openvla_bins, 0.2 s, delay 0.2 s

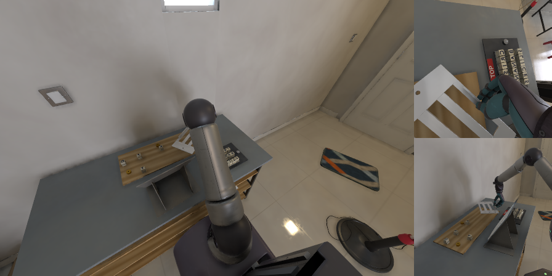R -34 7 945, -52 48 71, 81 53 24, 1, tips 17 37 124, 22 54 125, 5 53 125, -12 47 121, -28 51 109. Base. Head -31 44. Camera 1517, 0 -71 -70

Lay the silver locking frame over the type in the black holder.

137 124 131 127 106 106 0 127 128 128 128 128 128 128 128 128 129 127 128 128 128 128 128 128 128 128 128
